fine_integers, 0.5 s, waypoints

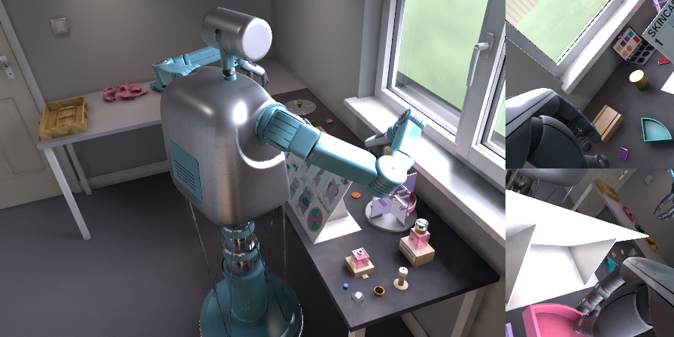R 451 -244 962, 1 1 -100, -21 98 1, 0, tips 16 39 124, 22 52 126, 4 54 125. L 420 370 1063, 0 0 -100, -82 57 0, 16, tips 15 -31 124, 21 -62 126, 4 -63 125. Base. Camera -571 -969 1844, 46 67 -58, 78 -61 -8
45057,-24424,96180,-3310,31173,156,0,1564,3944,12415,2151,5197,12555,367,5379,12455,42014,36990,106347,-14529,27825,44,1642,1538,-3101,12414,2113,-6212,12559,351,-6274,12481,0,0,0

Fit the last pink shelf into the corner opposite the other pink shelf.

45058,-24318,89217,-3740,31252,175,0,1801,5131,12011,2044,4334,12204,399,5011,12279,42044,36994,106346,-14528,27823,47,1646,1537,-3085,12403,2114,-6273,12541,355,-6296,12500,0,-2,0
